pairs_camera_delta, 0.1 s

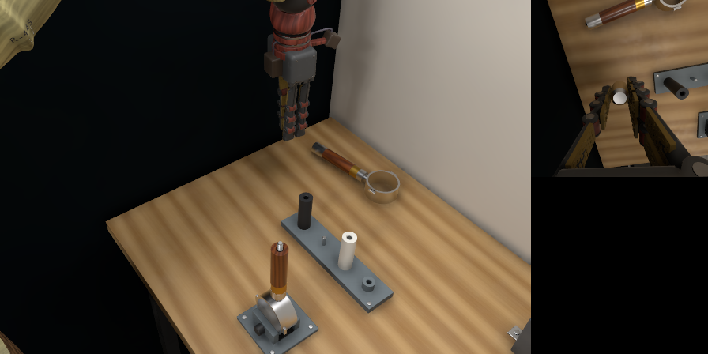R 46 -103 1044, 1 72 69, 47 61 -64, 24. Base. Camera 805, 0 -73 -69

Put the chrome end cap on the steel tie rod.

position x=-4 y=+18 z=-47 rotation rx=-0.5 ry=+1.0 rz=+1.2 grip=-12 | base forward=+0 left=+0 turn_left=+0.0
